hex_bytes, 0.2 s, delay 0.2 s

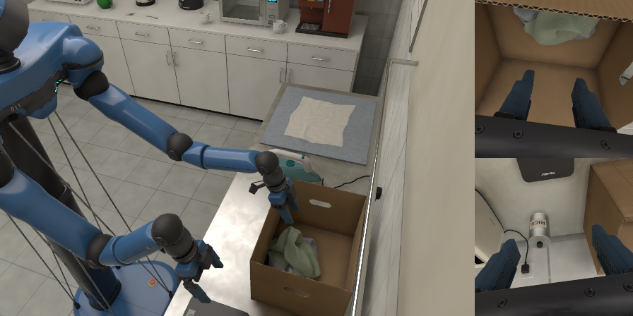R -105 913 488, 39 91 -11, 29 -1 96, 94. L 145 981 763, 37 91 -17, 41 0 91, 50. Camera 1256, -3 68 73, 100 4 0

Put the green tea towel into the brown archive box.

80080080080080080001390583B6557FF7F97EE000
